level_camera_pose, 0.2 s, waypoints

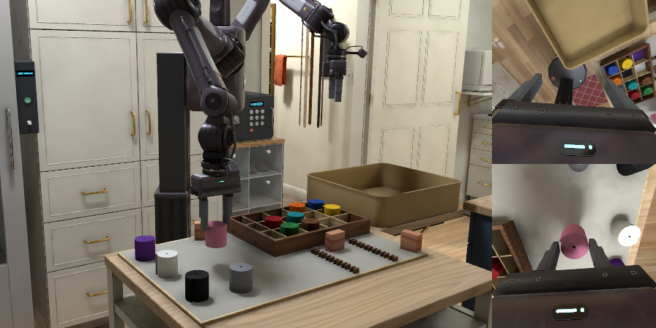R -68 405 1232, 0 100 -1, -83 -1 -56, 51. L 300 150 1818, 0 100 0, 2 0 -100, 110. Base. Camera 523, 0 21 98, 100 -1 0
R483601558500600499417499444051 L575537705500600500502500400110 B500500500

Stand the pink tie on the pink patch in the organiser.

R488598569500600500417500444041
